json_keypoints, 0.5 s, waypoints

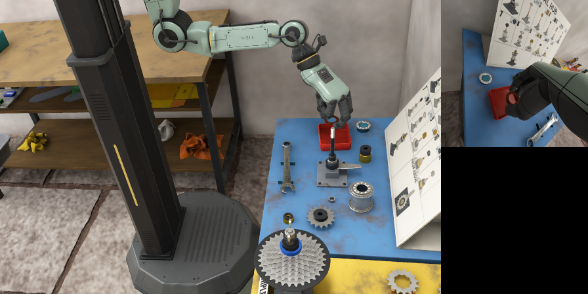R 549 -103 896, -2 2 -100, 71 -70 -2, 34, tips 19 28 149, 30 81 150, 8 82 150, -14 51 68. Base. Camera 490 -1179 1679, -20 76 -62, 98 14 -14
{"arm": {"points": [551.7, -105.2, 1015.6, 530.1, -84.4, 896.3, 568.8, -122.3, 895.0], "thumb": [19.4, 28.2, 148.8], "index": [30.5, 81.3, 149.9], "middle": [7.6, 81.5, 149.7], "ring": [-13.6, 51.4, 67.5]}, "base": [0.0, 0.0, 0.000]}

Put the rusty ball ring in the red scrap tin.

{"arm": {"points": [549.9, -104.8, 964.6, 534.0, -89.0, 845.0, 562.1, -116.8, 844.1], "thumb": [19.7, 37.6, 146.9], "index": [30.2, 76.1, 148.5], "middle": [7.9, 77.4, 148.3], "ring": [-13.5, 50.6, 68.0]}, "base": [-0.1, 0.0, 0.000]}
